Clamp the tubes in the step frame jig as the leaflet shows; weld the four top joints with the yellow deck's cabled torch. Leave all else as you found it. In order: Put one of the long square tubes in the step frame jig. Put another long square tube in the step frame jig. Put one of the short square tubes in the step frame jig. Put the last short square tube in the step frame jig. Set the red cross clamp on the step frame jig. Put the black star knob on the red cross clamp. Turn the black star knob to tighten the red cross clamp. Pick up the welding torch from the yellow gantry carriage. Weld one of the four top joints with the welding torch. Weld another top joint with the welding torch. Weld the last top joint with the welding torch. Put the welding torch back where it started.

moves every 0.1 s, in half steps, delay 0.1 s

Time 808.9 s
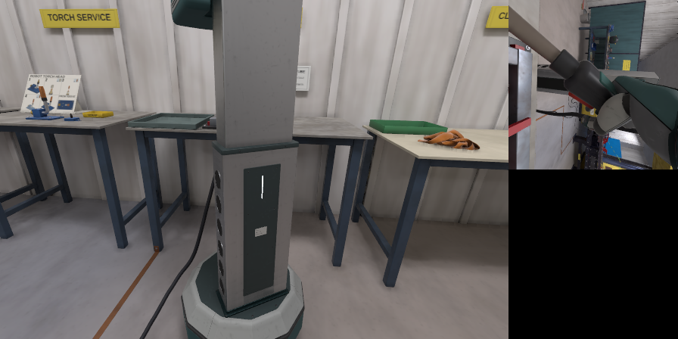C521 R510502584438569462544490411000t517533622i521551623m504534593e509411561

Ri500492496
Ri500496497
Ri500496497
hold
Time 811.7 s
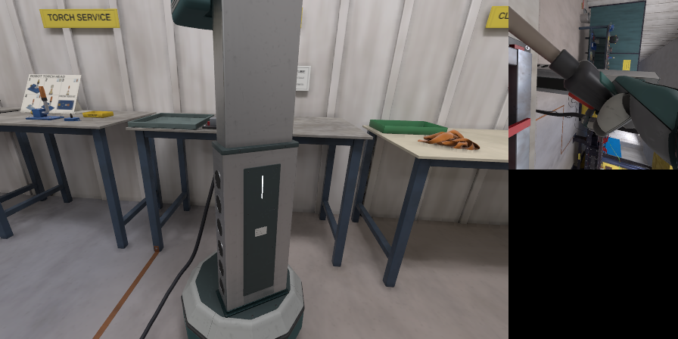C521 R511502584438569462543490410000t517530622i520540613m505534592e509411560

hold
hold
hold
Ri499495494
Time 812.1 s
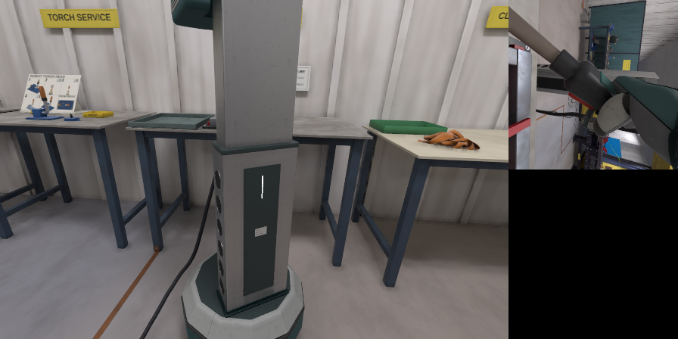C521 R511502584438569462543490410000t516530622i520539611m505534592e509411560

Ri499494494
Ri500495494
Ri500492492
Ri501490490
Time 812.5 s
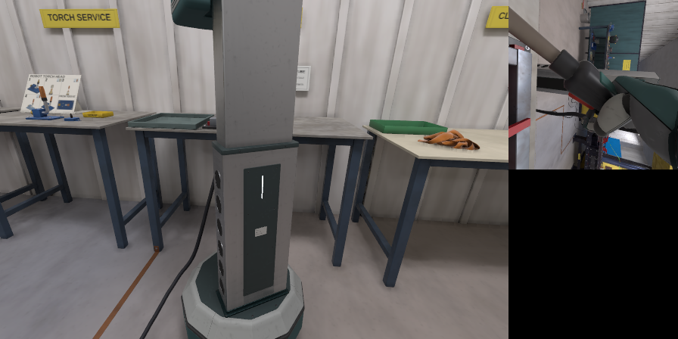C521 R511502584438569462543490410000t517529622i520536607m505534592e509411560

Ri501491490
Rt500506499i500491490
hold
hold
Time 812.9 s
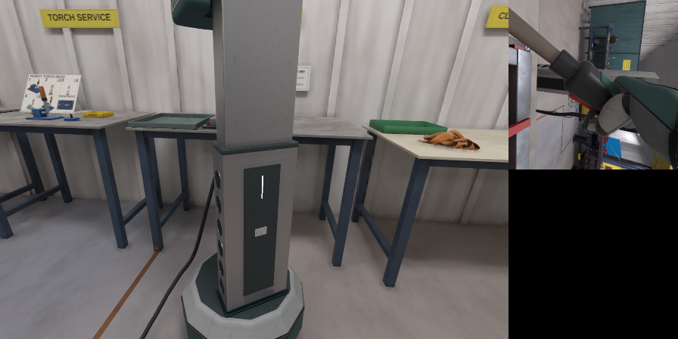C521 R511502584438569462543490410000t516529622i520532603m505533592e509411560

R508492494
R510492490492500504500
hold
Rt501506499
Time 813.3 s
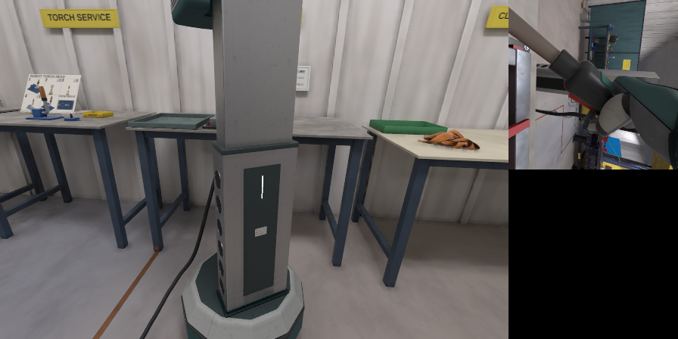C521 R511502583437569463543490410000t516529622i520532602m505533592e510410560

hold
hold
Ri499499496
hold
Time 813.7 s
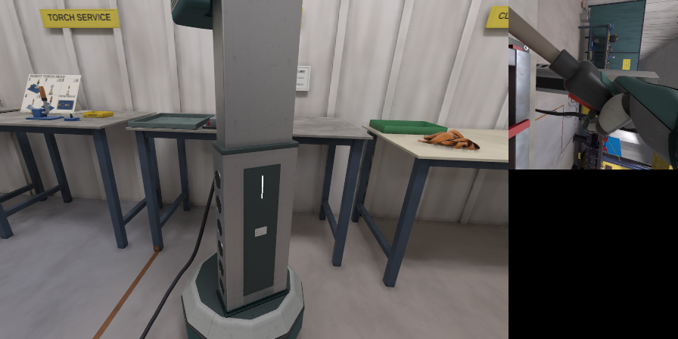C521 R511502583438569463543490410000t517529622i520532602m505533592e510410560

hold
Ri499498497
hold
Rt501503500i499499497
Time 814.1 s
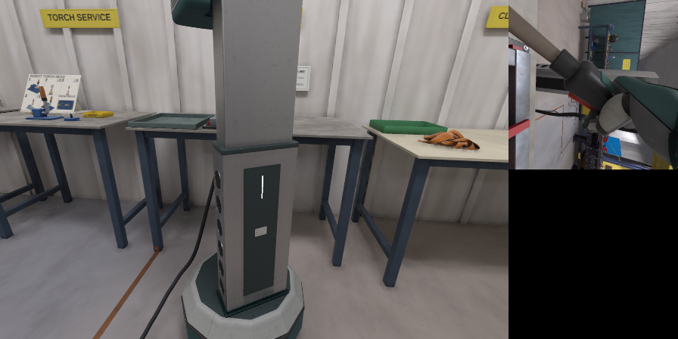C521 R511502583438569463543490410000t516531622i519533600m505533592e510410560

hold
hold
hold
hold
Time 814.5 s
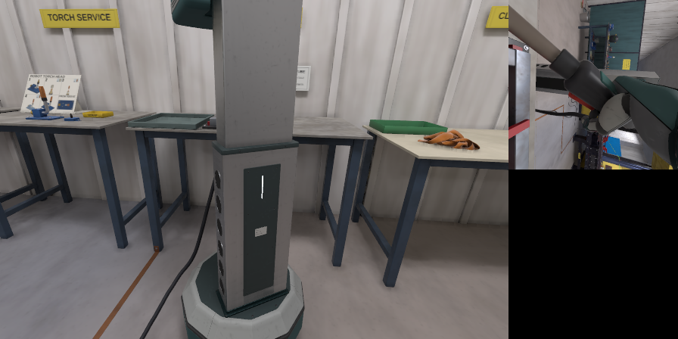C521 R511502583438569463543490410000t517531622i518533599m505533592e510410560

R505494497
R503494497
hold
R505492497
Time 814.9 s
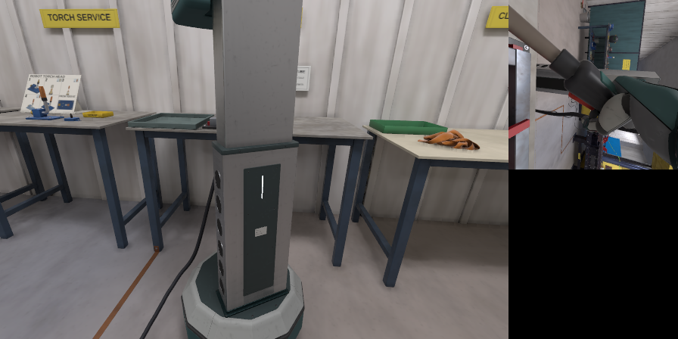C521 R511503583438569462543490410000t517531622i518533599m505533592e509411560

hold
hold
Ri501497494
hold
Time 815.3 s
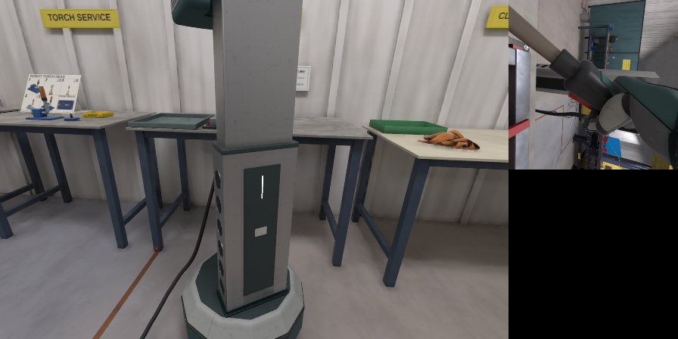C521 R511503583438569462543490410000t517531622i519533598m505533592e509411560

Ri500497495
hold
hold
hold
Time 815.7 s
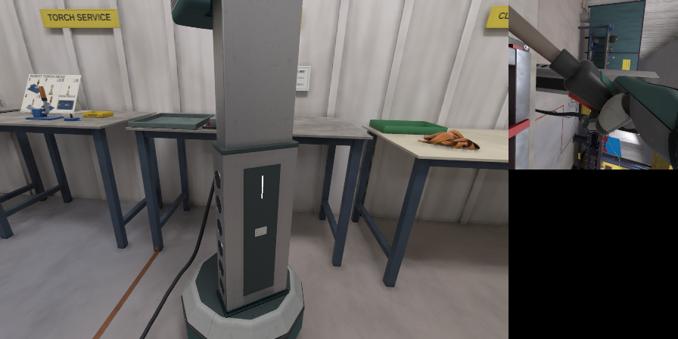C521 R511503583438569462543490410000t517531622i519533596m505533592e509411560

hold
hold
hold
Rt511502500
